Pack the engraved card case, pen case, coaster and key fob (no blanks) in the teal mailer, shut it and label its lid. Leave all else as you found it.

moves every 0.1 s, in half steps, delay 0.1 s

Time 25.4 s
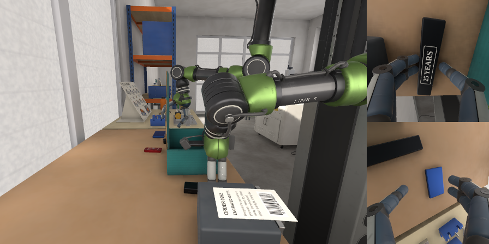C513 R482547464453587485412455516073t500454646i512545647m488545646e573486441 L520563349500600500506500600033t500527645i512478646m488477646e603487332

R424516496475572490500 L503488500t500495500i500505500m500504500
R420512483476572486500 L503480500t500498500i500505500m500504500
R418510469475570483500 L501470498i500501500m500501500
R419506451477570477500 L501454498t500494498i500504499m500503499
R420504440480568474500 L501444498t500489497i500507498m500506498
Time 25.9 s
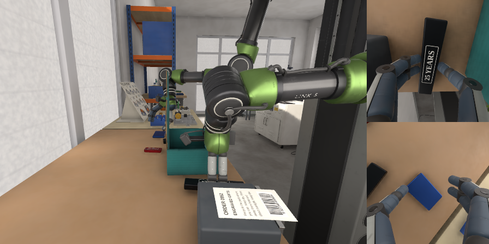C513 R465550460457590494430471565073t500454646i512545647m488545646e558484446 L520559349500600500506500600030t500526646i512480647m488479647e604487332

R426498426482568471500 L501454498t500488496i500508497m500508497
R433494417483568469500 L503474500i500510497m500509498
R442490409486568469500 Lt500489497
R449486406488568467500
R454480406490568467500 Lm500509497
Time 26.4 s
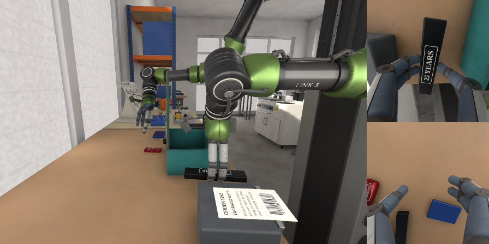C513 R451550444477597500467492594073t500454646i512545647m488545646e542479445 L520553349500600499506501600027t500524645i512480647m488479647e605487332

R459476409492570468500
R463472415493570469500
R468472424494566475500
R480478448495548483500
hold
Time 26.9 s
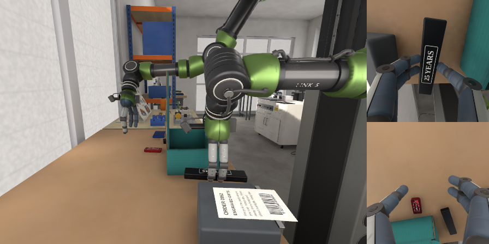C513 R443545427499600501513499599073t500454646i512545647m488545646e532474441 L520553349500600500506500600027t500524645i512480647m488479647e605487332

R500494490
hold
R503498500
hold
L500494503499512507500
L501484508500532520500
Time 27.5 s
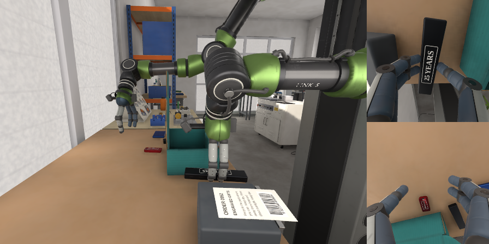C513 R443545426500600500517500598073t500454646i512545647m488545646e531474440 L520553349500600500507500600027t500524645i512480647m488479647e605487332

L502474514501552531500
L502470517499564537500
L501468518498568539500
L501468518496568538500
L500468520494568536500
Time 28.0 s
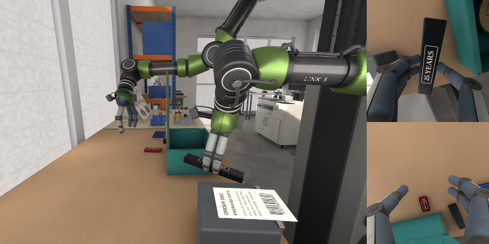C513 R443545426500600500517500598073t500454646i512545647m488545646e531474440 L520548352480598502540506592027t500524645i512480647m488479647e610486331

L498468522493570535500
L498470522491570534500
L498470522490570533500
L500472523487570530500
L500476523485570529500
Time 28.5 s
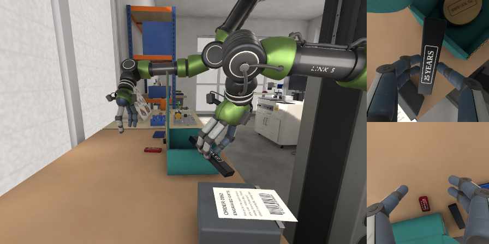C513 R443545426500600500517500598073t500454646i512545647m488545646e531474440 L518542357459590514575525561027t500524645i512480647m488479647e614486331

L498478522483570528500
L498480522482570526500
L497480523480572525500
L497482523479572524500
L497484523477572523500
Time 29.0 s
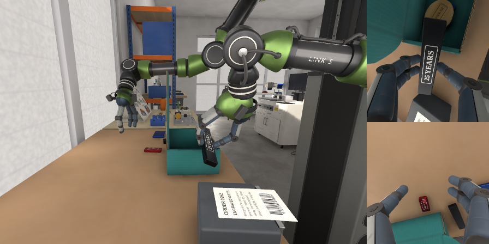C513 R443545426500600501517500599073t500454646i512545647m488545646e531474440 L517537362452583528587548507027t500524645i512480647m488479647e614486330

L498486522477570523500
L497486520477570520500
L496488522475570519500
L496488522472572516500
L497490523472572516500
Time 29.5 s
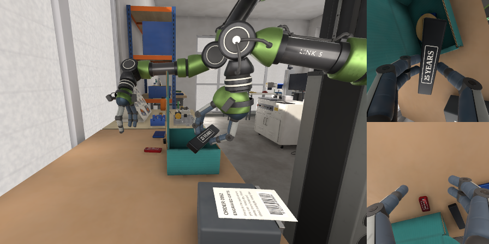C513 R443545426500600501517500599073t500454646i512545647m488545646e531474440 L516534367457581539569558456027t500524645i512480647m488479647e610486329

L497490523472572513500
L496490525472570513500
L496490525470570512500
L497492523470570509500
L496492525468572508500
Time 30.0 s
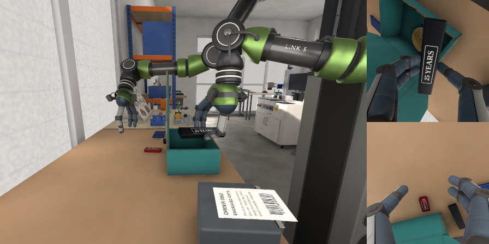C513 R443545426500600500517500599073t500454646i512545647m488545646e531474440 L515532373470586540529549418027t500524645i512480647m488479647e605487331

L496494525469572507500
L495494526469572507500
L492494527468570505500
L491496528466570504500
L488498531468570502500
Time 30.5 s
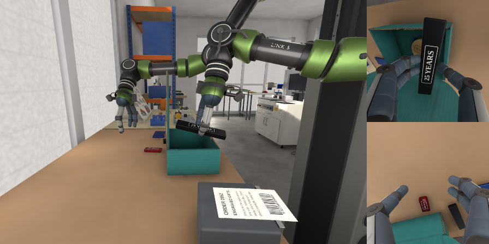C513 R443545426500600500517500599073t500454646i512545647m488545646e531474440 L514532378485594531479528406027t500524645i512480647m488479647e599486334

L484502536468570502500
L479506540467570500500
L472516549467570500500
L464528558468568498500
L462548559472558496500
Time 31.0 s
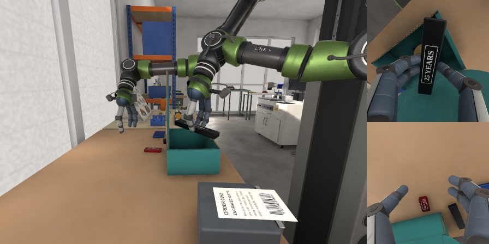C513 R443545426500600501517500599073t500454646i512545647m488545646e531474440 L509534386497599512434507425027t500524645i512480647m488479647e590485342

L466570550480544497500t500490497i500510496
L478586534488526499500
L490594515
L499586504499504502500
L504566498
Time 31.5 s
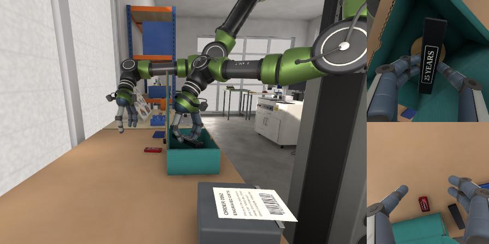C513 R443545426500600500517500598073t500454646i512545647m488545646e532474440 L504550394501600500417500444027t500524645i512480646m488479646e583483349

L504542498502500501500
hold
L501508498
hold
hold
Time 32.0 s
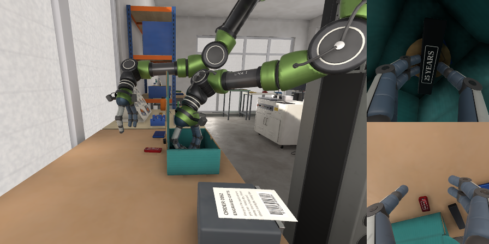C513 R443545426500600500517500599073t500454646i512545647m488545646e532474440 L504557394500600500417500444027t500524645i512480646m488480646e583483349

hold
Lt500495499i500505499m500504499
L503502500t500499500i500500501m500500501
Lt500501500i500498500m500498500
L503498500t500503500i500497500m500497500
L504480498t500504499i500496499m500496499
L502454497t500504500m500496500
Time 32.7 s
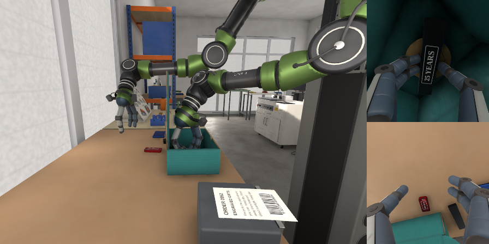C513 R443545426500600500517500599073t500454646i512545647m488545646e531474440 L504557394500600500417500444033t500527645i512478646m488477646e583483349

L502428497t500502500i500495500m500496500
L501410498m500497500
L503402500
L503406500i500498500
L503434500m500499500
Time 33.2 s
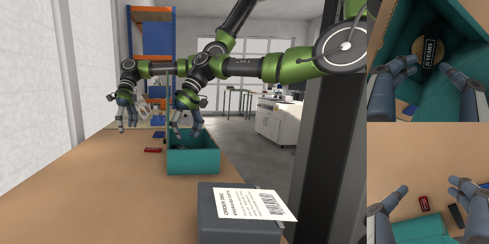C513 R443545426500600500517500599073t500454646i512545647m488545646e531474440 L504539394500600501417500444040t500530645i512473646m488473646e584483348

hold
hold
L502496497
hold
hold
B497498503
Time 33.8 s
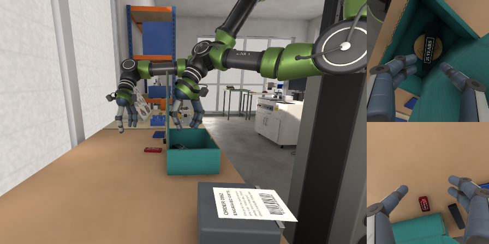C513 R443545426500600500517500599073t500454646i512545647m488545646e531474440 L504535394500600501417500444041t500530645i512472646m488472646e584483348

B487494510
L504498501 B473487520
B461480530
B453476536
B450475538
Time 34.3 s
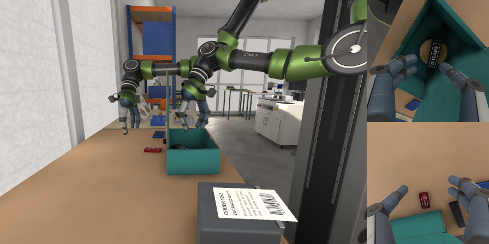C513 R451545423500600501510499599073t500454646i512545647m488545646e542475445 L514535395500600501421501438041t500530645i512472646m488472646e601483357

B452476536
B460480531
B471486523
B485492512
hold
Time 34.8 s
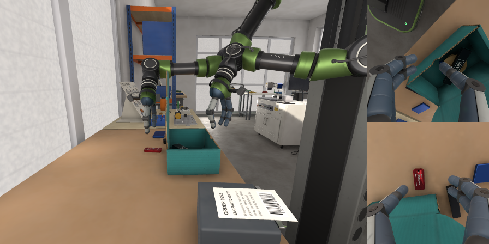C513 R467544422499600500500500600073t500454646i512545647m488545646e550474451 L533535402500600500429500430041t500530645i512472646m488472646e619483370

hold
hold
hold
hold
hold
